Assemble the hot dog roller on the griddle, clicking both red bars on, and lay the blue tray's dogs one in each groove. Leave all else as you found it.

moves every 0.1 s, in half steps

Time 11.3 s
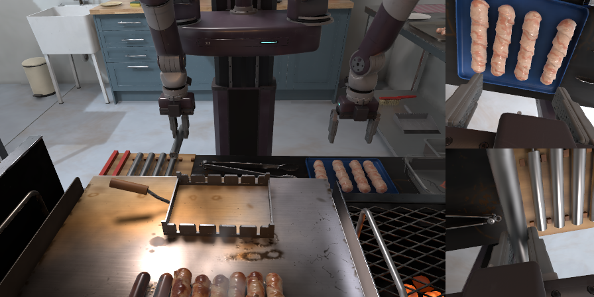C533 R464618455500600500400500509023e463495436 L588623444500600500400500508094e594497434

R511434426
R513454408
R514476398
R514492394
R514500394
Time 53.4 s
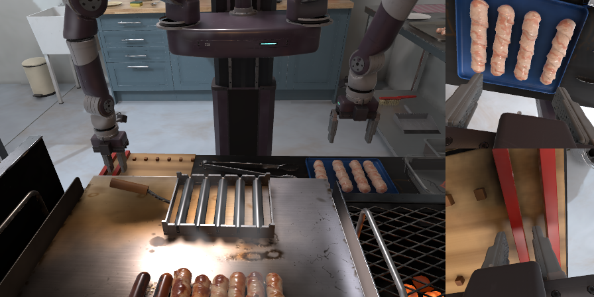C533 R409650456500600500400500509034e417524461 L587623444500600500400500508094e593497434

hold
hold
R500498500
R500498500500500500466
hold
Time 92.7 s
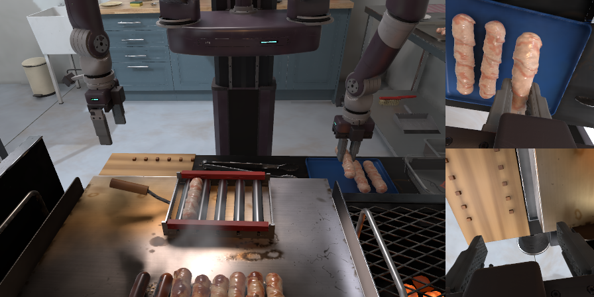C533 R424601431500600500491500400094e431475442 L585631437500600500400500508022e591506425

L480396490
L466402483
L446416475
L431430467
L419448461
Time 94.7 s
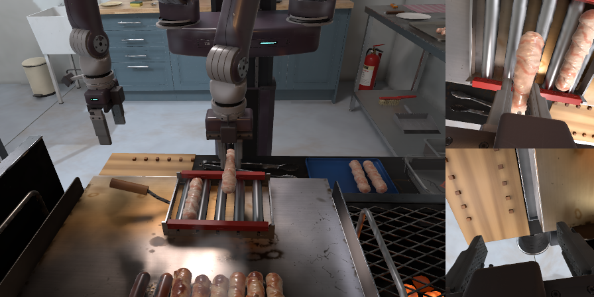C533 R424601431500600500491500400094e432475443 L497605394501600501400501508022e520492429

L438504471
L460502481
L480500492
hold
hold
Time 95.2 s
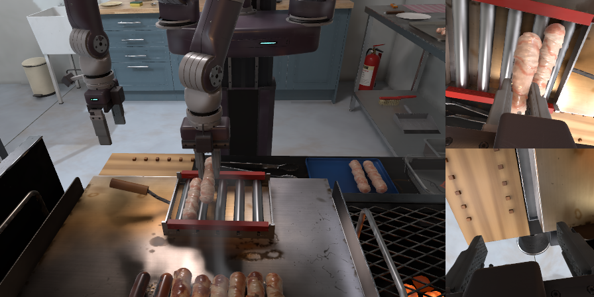C533 R424601431500600500491500400094e432475443 L487605389500600501400500509022e516498428

hold
hold
hold
L502510492
L504522482
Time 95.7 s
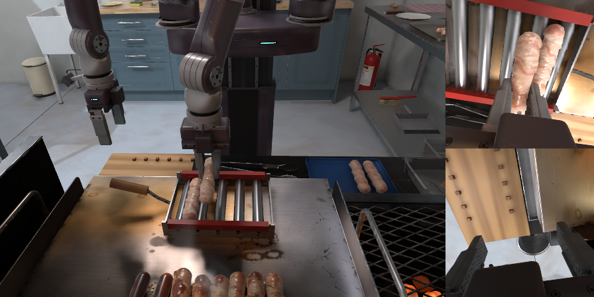C533 R424601431500600500491500400094e432475443 L487606389500600500400500509022e516499428

L504538484500502500500
L502548492
L502548498498500500500
L502538502
L502528504
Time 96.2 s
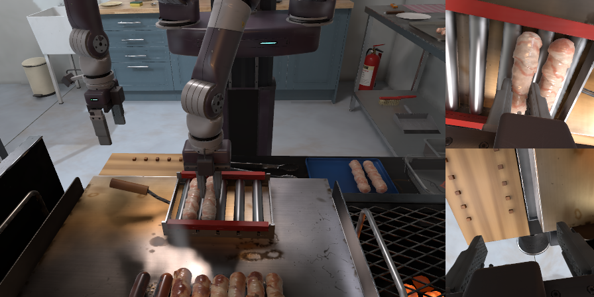C533 R424601431500600500491500400094e432475443 L487618386500600500400500509022e515510425

L502520502500500500509
L502510502
hold
hold
hold
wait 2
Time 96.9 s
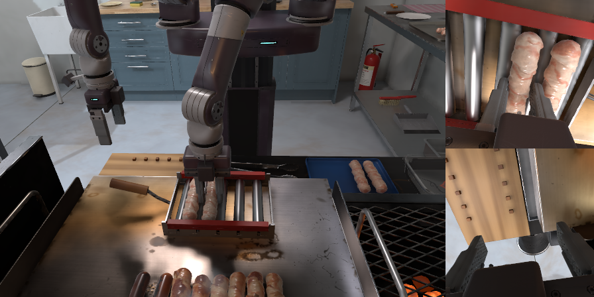C533 R424601431500600500491500400094e432475443 L487621386501600500400501509031e515513425

hold
L504498502
hold
hold
hold
L502478502
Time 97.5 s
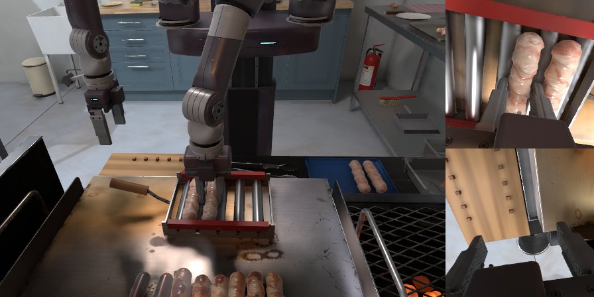C533 R424601431500600500491500400094e432475443 L488621386501600500400501509031e515513425

L508458504
L532448514
L560452525
L583468535500502500500
L599486540
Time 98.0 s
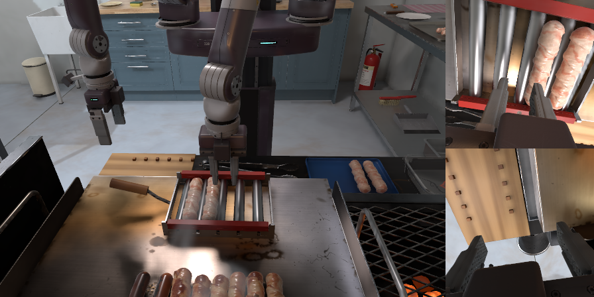C533 R424601431500600500491500400094e432475443 L498610391500600500400500510031e521497426

L605496544
L603500544
L603502544
L603502544
L605502544500500500500
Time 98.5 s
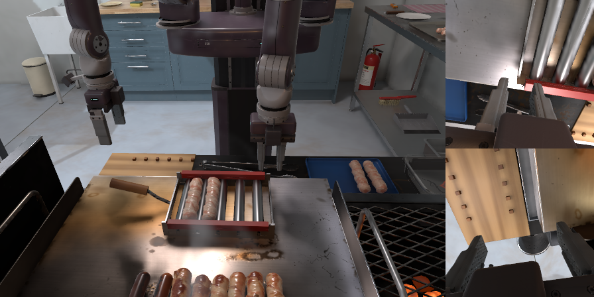C533 R424601431500600500491500400094e432475443 L525610401500600500401500510031e535488425

L605502544
L605502544
L603502544502502498500
L603502544
Re500498500 L603502544500500500500e584498493
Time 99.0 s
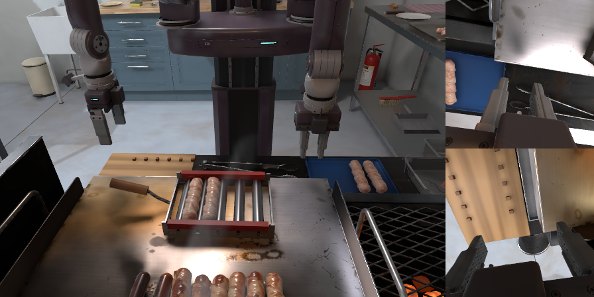C533 R424601431500600500491500400094e432475443 L553611412500600500401500511031e554485424

L601502544500500500500e590500497
L601502540e594502509
L601506540e594506515
L599512544e596514517
L593528549500502498500e598528518
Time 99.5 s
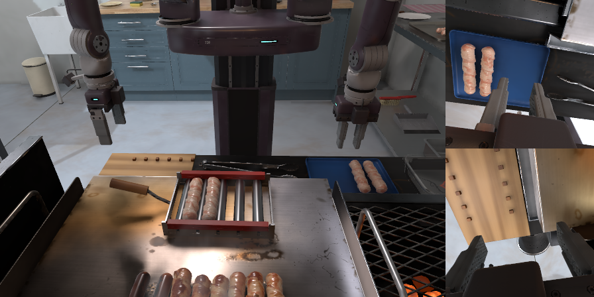C533 R424601431500600500491500400094e431475442 L579613424499600500401500511031e579486426

L585542553500502498504e596544518
L571558553
L557572553
L539580551
L523578544
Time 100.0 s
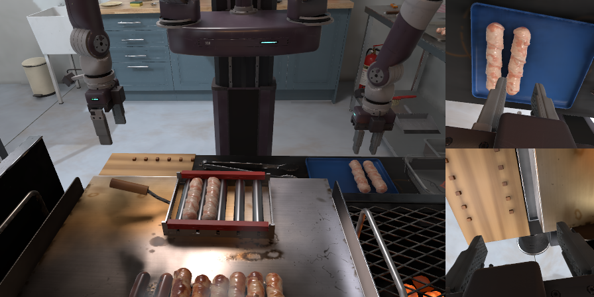C533 R424601431500600500491500400094e432475442 L597629437500600500401500512035e602503431

L512562530
L504542520
L502520510500500500500
hold
L500498502
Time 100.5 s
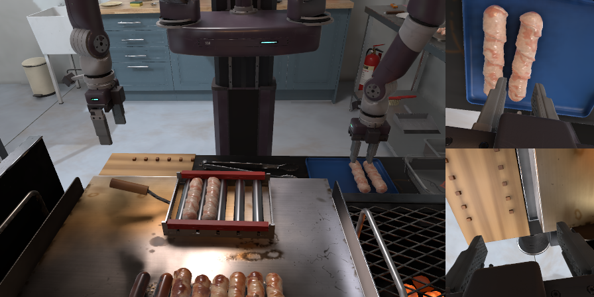C533 R424601431500600500491500400094e432475442 L599639442500600500401500512035e606514433

hold
hold
hold
L498500502
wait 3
L498510490
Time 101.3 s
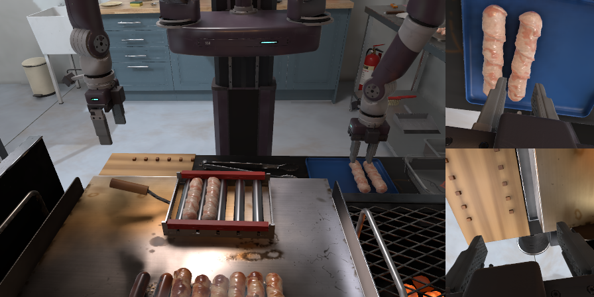C533 R424601431500600500491500400094e432475442 L598640441500600500401500512035e606514432

L496522478
L496534476
L496540482
L496536490
L498528498
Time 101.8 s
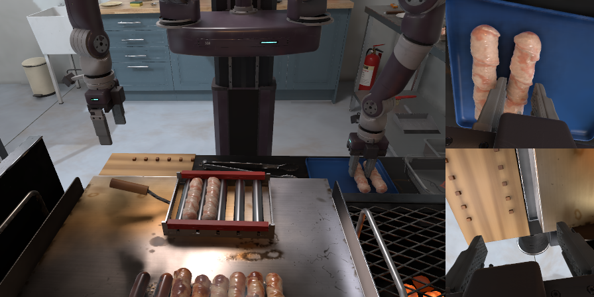C533 R424601431500600500491500400094e432475442 L597649436500600500401500512035e603522429

L500514502
hold
hold
L500498500500500500490
hold
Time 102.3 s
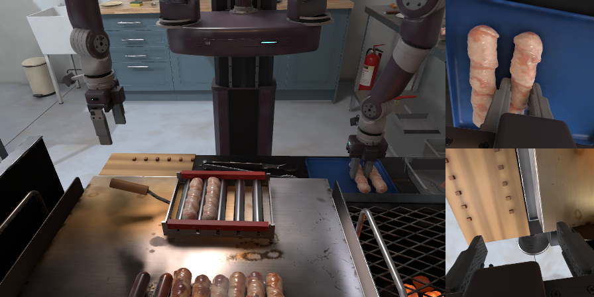C533 R424601431500600500491500400094e432475442 L597650436500600500401500512025e603524429

hold
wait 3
L500480502
L500458502
L500434502
L498414502
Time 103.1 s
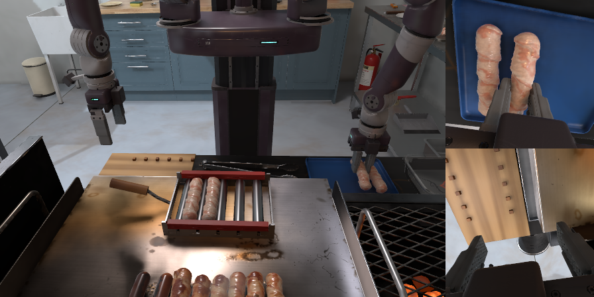C533 R424601431500600500491500400094e432475442 L597642436500600500401500512025e603516429

L498402502
L498396502
L492394498
L482396494500498500500
L466402485
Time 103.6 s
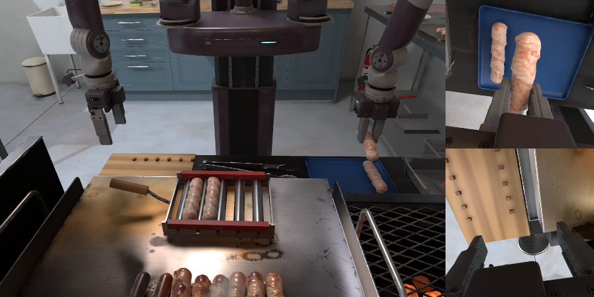C533 R424601431500600500491500400094e432475442 L596615435500600500401500512025e597488434

L450410477
L434426471502500502497
L423444465502500502496
Re500500502 L415464461e416468479
L411478459
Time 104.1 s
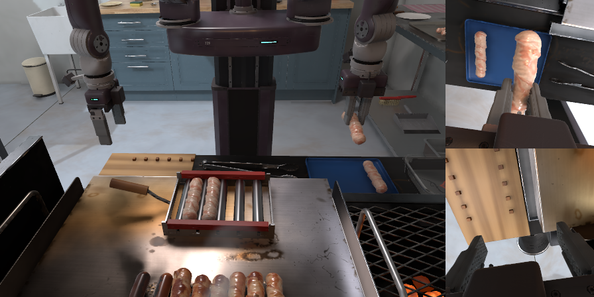C533 R424601431500600500491500400094e432475442 L577598427500600500401500511022e576471434

L413490459
L419496459
L433496465
L450496475498498500500
L460498481
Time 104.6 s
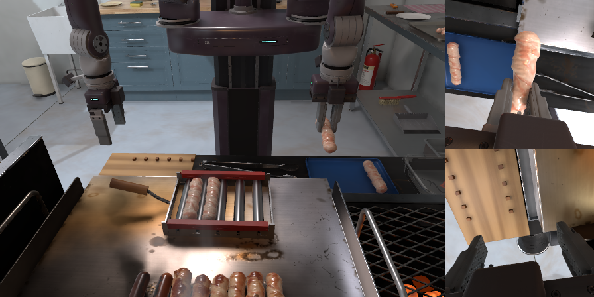C533 R424601431500600500491500400094e432475443 L558597418500600500401500511022e559471430

L462498481
L462498481
L452498477
L431500467
L413502459
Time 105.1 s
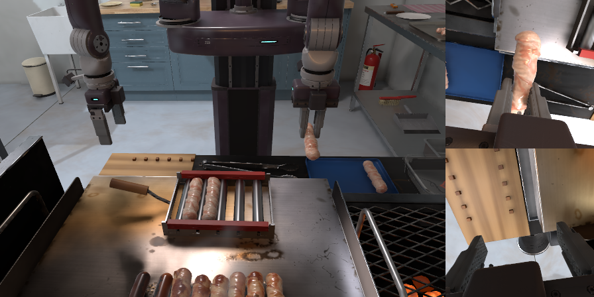C533 R424601431500600500491500400094e432475443 L545597411500600500401500510022e549472429

L407504457
L405508455
L405512457500500502500
L407514457
L409518457
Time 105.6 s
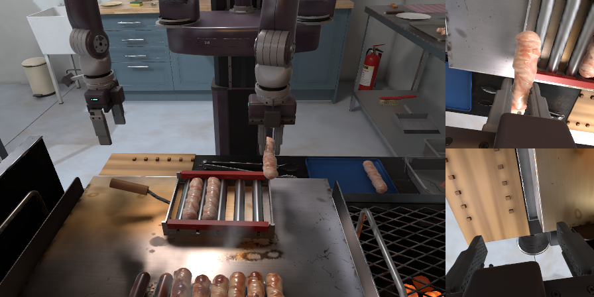C533 R424601431500600500491500400094e432475443 L519600399500600500401500510022e533480428

L413520459500498502500
L417522461
L431518465
L452512475498500500500
L474506488
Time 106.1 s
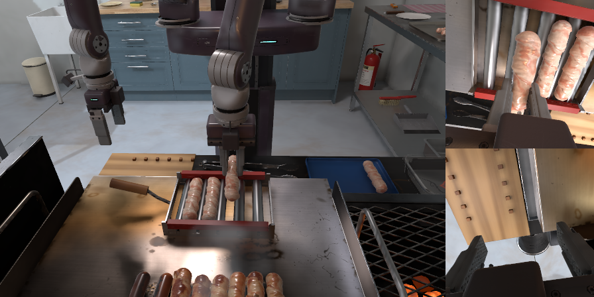C533 R424601431500600500491500400094e432475443 L499605389501600501400501509021e522493426

L490502496
hold
hold
hold
hold
L504498502
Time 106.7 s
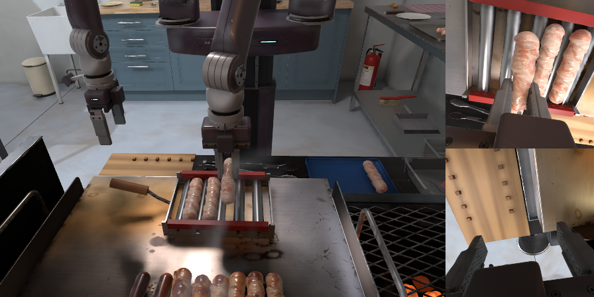C533 R424601431500600500491500400094e432475443 L498605388501600500400500509021e521494426

L506498502
hold
hold
hold
L502508494
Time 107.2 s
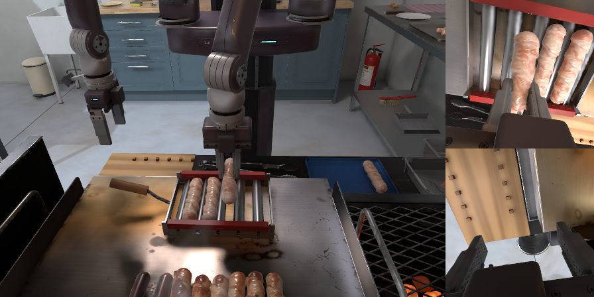C533 R424601431500600500491500400094e432475443 L498605388500600500400500509021e521494425

L502522486
L502540486
L502550492
L502546498
L502536502
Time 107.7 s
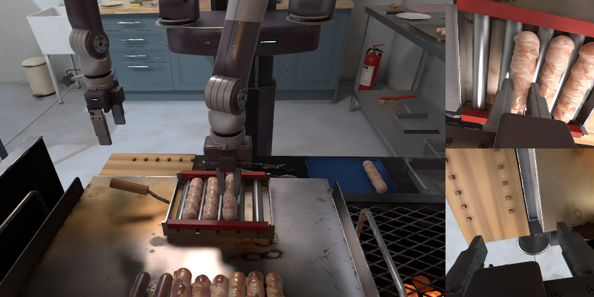C533 R424601431500600500491500400094e432475443 L498616385501600501400501509021e521504422

L502526504
L502520502498500502509
L502510502
hold
hold
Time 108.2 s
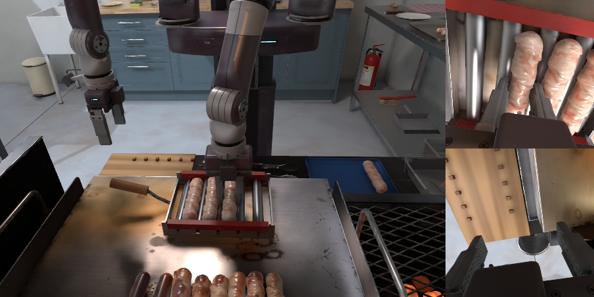C533 R424601431500600500491500400094e432475443 L498621386500600500400500509030e520508422

L502498502
hold
hold
hold
L502478502
L508458504
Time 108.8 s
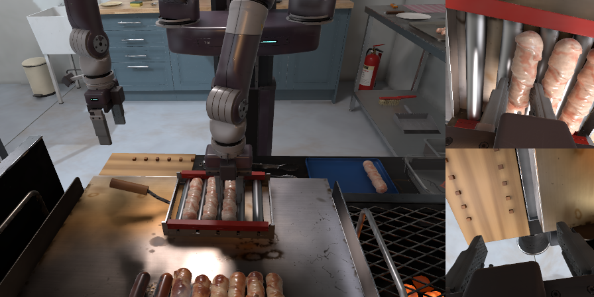C533 R424601431500600500491500400094e432475443 L498619386500600500400500509030e520507422

L532448513
L560452525
L583468533
L597486540
L603498544
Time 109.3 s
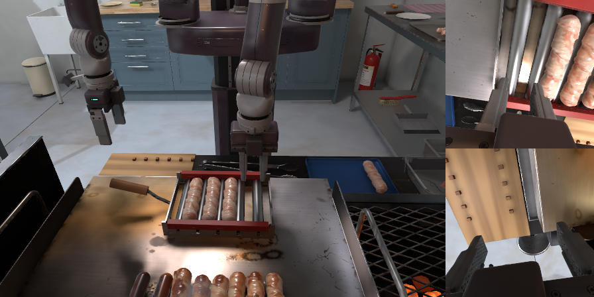C533 R424601431500600500491500400094e432475443 L514610392500600499400500509030e530492423

L603502544502498498500
L603502544
L603502544
L603502544
L605502544500500500500
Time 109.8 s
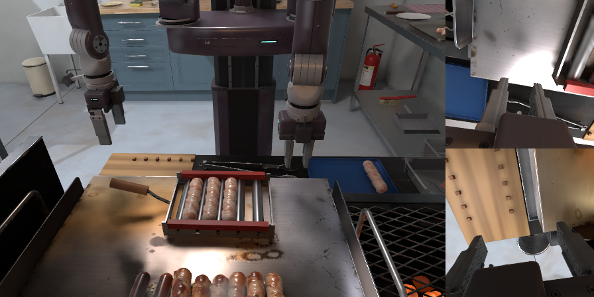C533 R424601431500600500491500400094e432475443 L541611403500600500400500508030e546486422

L603502542
L603502542500498500500
Re500500502 L603504544e586498491
L601502544e590500497
Re500500502 L601502542e596502508
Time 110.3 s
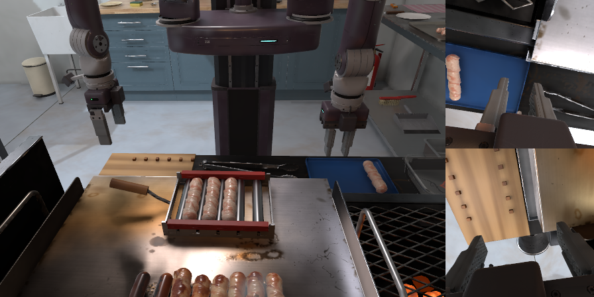C533 R424601431500600500491500400094e432475443 L569612414500600500400500507030e568485421

L603502540e596504521
L601506542e596508528
L599514546500498498500e594514529
L593526547e594528529
L585542551500498498504e592544527
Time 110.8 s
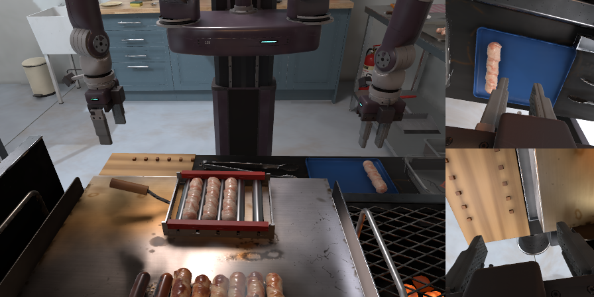C533 R424601431500600500491500400094e432475443 L595615425499600500400499507030e594488428

L569560553
L557572553
L539580549
L523578542
L512562532
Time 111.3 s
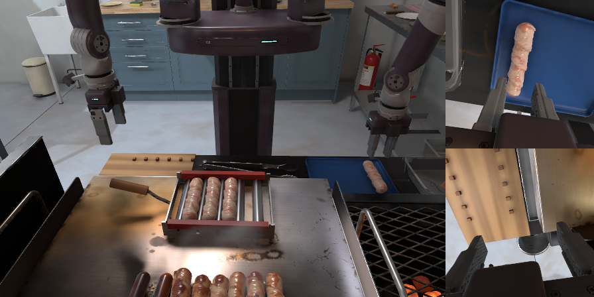C533 R424601431500600500491500400094e432475443 L608634438500600500400500506034e612507434

L504540522
L500518510
hold
L500500502
hold
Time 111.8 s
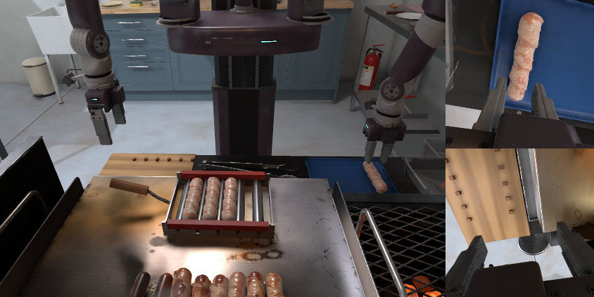C533 R424601431500600500491500400094e432475443 L609639441500600500400500506034e614513435

hold
hold
L498498500
L496498500
hold
hold
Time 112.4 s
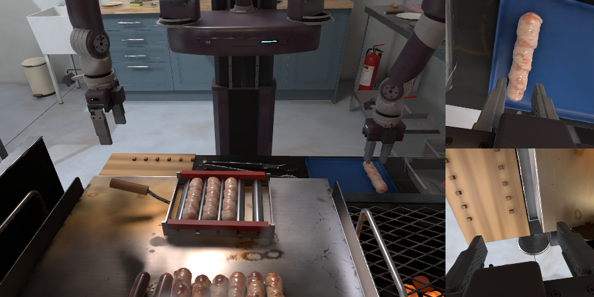C533 R424601431500600500491500400094e432475443 L609639441500600500400500506034e614513435

hold
L500510490
L498524480
L498534478
L498540482
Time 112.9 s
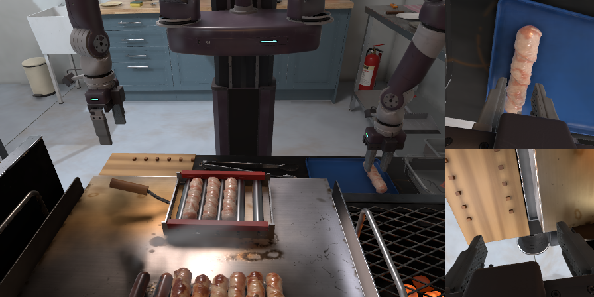C533 R424601431500600500491500400094e432475443 L609645436500600500400500506034e612517433

L498536490
L500528498
L500514502
hold
hold
L500498502500500500490
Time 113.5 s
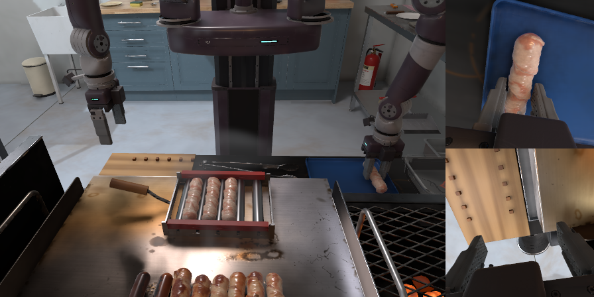C533 R424601431500600500491500400094e432475443 L608650436500600500400500506034e612524432

hold
hold
hold
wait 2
L500478500
L500454500
